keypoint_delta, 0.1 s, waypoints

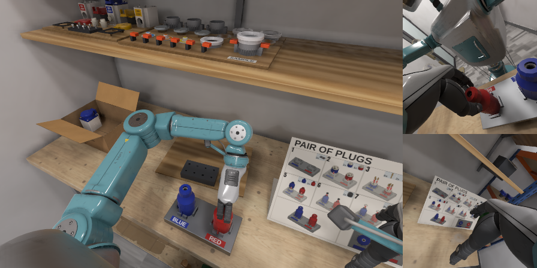R 267 326 122, 1 99 14, 80 -10 60, 96, tips 15 -12 123, 21 106 124, 4 106 125. L 65 521 291, -1 100 0, 18 0 98, 43, tips 15 -17 125, 22 -76 126, 4 -76 125. Base. Camera 668, 0 65 76, 100 0 0

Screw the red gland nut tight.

R499500499502501502502499502 L499500500448501490554501507t500502500i500498500m500498500 B500500500
